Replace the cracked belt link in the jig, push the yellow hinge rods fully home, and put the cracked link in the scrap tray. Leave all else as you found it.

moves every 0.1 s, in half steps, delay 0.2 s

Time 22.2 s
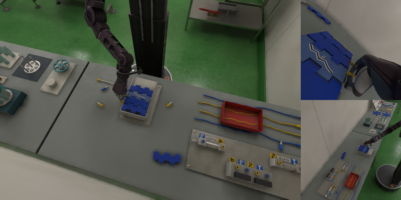C563 R458692352496599490467490406000t515529589i516546590m505536558r492534552l483533547e428631431

R420498523i502487492r500500498l500500498
R410500527e422494534
R404500531m500500498r500500498l500500498e419488537
R404500531e423486539
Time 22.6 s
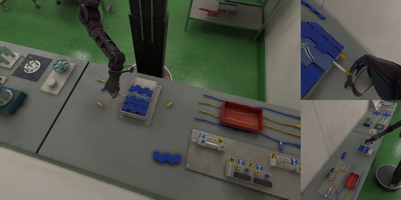C563 R444692356496599490467490406000t515529589i516546591m505536556r492534550l482533545e416631436

R407502528e434484537
R417508521503500499500t502513493m500501499r500501499l500501499
R423514515508500497500
R430520509512500496500
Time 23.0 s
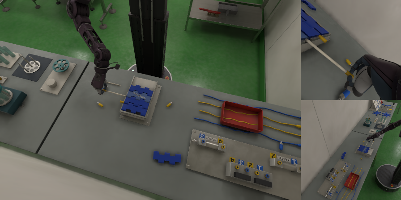C563 R426693361497600491467490406000t515529589i516546591m505537554r492534549l482533544e403628443

R436522505512500496500
R447522505510500497500m500501499r500501499l500501499
R462524504507500498500
R480526503
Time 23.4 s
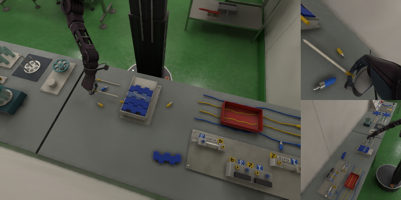C563 R414697362499600498467498406000t515529589i516546591m505538553r492535548l482534543e399625443

R495524502
hold
R502504501500500500500
hold
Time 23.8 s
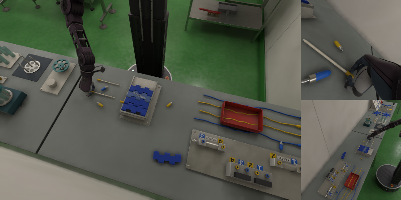C563 R411701363500600500467500406000t515529589i516545591m505538552r492536547l482535543e400626442

hold
Rt501510495i502490494
Rt500503498i500496498
Rt500499500i500501500
Rt500497500i500503500
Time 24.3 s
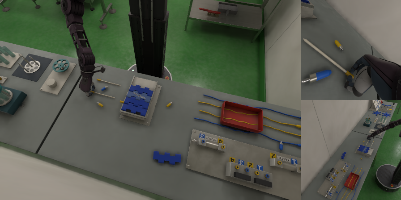C563 R411701363500600500467500406000t515529589i516546591m505538552r492536547l482535543e400626442

Rt500496500i500505500
Rt500494500i499510500m500499504r500500501l500499503
Rt500495501i499510501m500499505r500498505
Rt500499501i498509501m500498507r500499504l501499505
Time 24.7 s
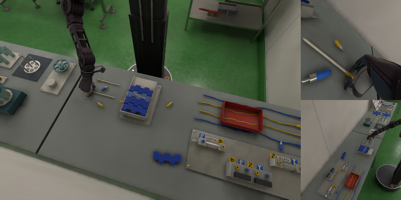C563 R411701363500600500467500406006t514525590i516549591m505538552r492536547l482535543e400626442

R502494501m500499506l500499502
R502476501t500503500i500498500r500500504l501499504
R503450499t501507497i502491497m500500501r500500502l500500501
R503424499t501511495i503486494m500500497r500500499l501501499e458470507
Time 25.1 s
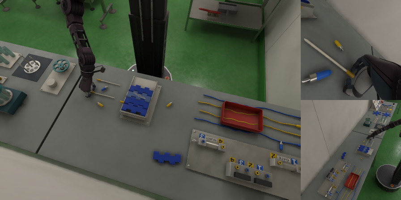C563 R411701363500600500467500406012t514523591i514559591m505536560r492534551l482533547e399625443

R502408501t500498501i500501501m500500501r500500502l500500502
R502404501t499495502r500500502l500500501
R504408501i498507504r500500502
R504420501t500497501r500500501l500500501
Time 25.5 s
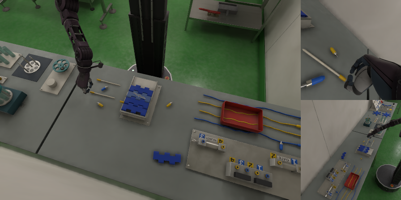C563 R411686363500600499467499406002t515528589i516550589m505536560r492534553l482533548e391620444

R504434501
R502460501
R502482501
hold
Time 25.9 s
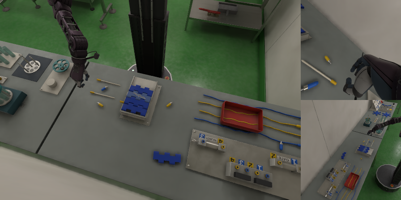C563 R411672363500600499467499406009t515524590i514555592m505536562r492534555l482533550e387615444

hold
hold
B502502501
B506509503
B513518505
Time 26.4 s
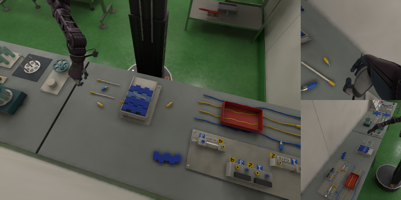C563 R411671363500600500467500406010t515523591i514555592m505536562r492534555l482533550e387615444

B520528508
B527537512
B531545514
B535551515
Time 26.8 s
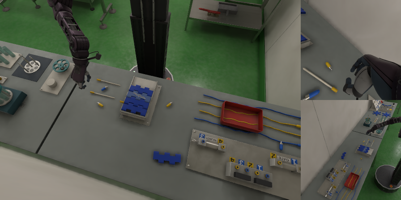C563 R419671354500600499469499405010t515523591i514555592m505536562r492534555l482533550e396615432

B537555516
B539556518
B539556518
B538555517
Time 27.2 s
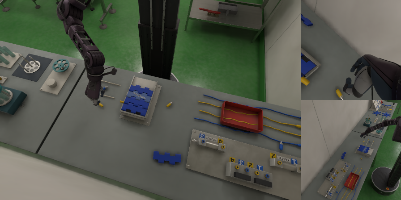C563 R442671331500600500473500404010t515523591i514555592m505536562r492534555l482533550e416615407

B536552515
B532545514
B527538512
B521530509
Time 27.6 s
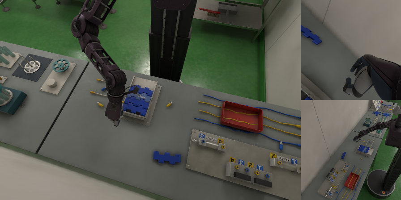C563 R466671307500600500478500402010t515523591i514555592m505536562r492534555l482533550e435615384

B515521506
B508511504
hold
hold
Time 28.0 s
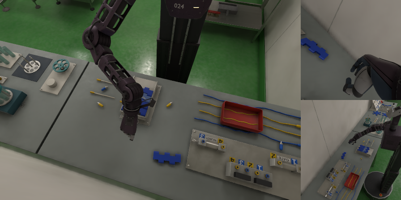C563 R480671296500600500480500402010t515523591i514555592m505536562r492534555l482533550e445615374

hold
hold
hold
hold
